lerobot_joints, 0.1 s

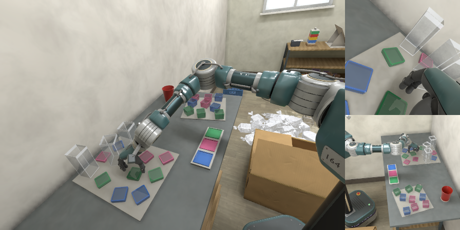R joints 97 50 -114 88 57 -56 80, 657 -271 45, 2 4 -100, 91 -41 0, 71, tips 15 4 124, 24 89 126, 6 90 125, -10 40 67, -22 39 60. Torso joints 606. Base. Camera 482 177 577, -4 -83 -56, -98 14 -13
{"j1.pos": 97.0, "j2.pos": 49.5, "j3.pos": -114.5, "j4.pos": 88.3, "j5.pos": 56.7, "j6.pos": -55.9, "j7.pos": 79.9, "grip.pos": 73, "thumb_x.pos": 15.2, "thumb_y.pos": 4.0, "thumb_z.pos": 124.3, "index_x.pos": 23.6, "index_y.pos": 89.4, "index_z.pos": 125.6, "middle_x.pos": 6.0, "middle_y.pos": 89.8, "middle_z.pos": 125.3, "ring_x.pos": -9.9, "ring_y.pos": 40.3, "ring_z.pos": 66.5, "little_x.pos": -21.6, "little_y.pos": 39.4, "little_z.pos": 60.0, "t1.pos": 606.4, "forward.pos": 0.0, "left.pos": 0.0, "turn_left.pos": 0.0}

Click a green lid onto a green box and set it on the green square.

{"j1.pos": 96.0, "j2.pos": 49.4, "j3.pos": -114.4, "j4.pos": 87.8, "j5.pos": 55.9, "j6.pos": -54.8, "j7.pos": 80.6, "grip.pos": 74, "thumb_x.pos": 15.3, "thumb_y.pos": 3.9, "thumb_z.pos": 124.3, "index_x.pos": 23.6, "index_y.pos": 89.5, "index_z.pos": 125.6, "middle_x.pos": 6.0, "middle_y.pos": 90.0, "middle_z.pos": 125.3, "ring_x.pos": -10.2, "ring_y.pos": 40.4, "ring_z.pos": 66.8, "little_x.pos": -21.5, "little_y.pos": 39.5, "little_z.pos": 60.1, "t1.pos": 606.3, "forward.pos": 0.0, "left.pos": 0.0, "turn_left.pos": 0.0}
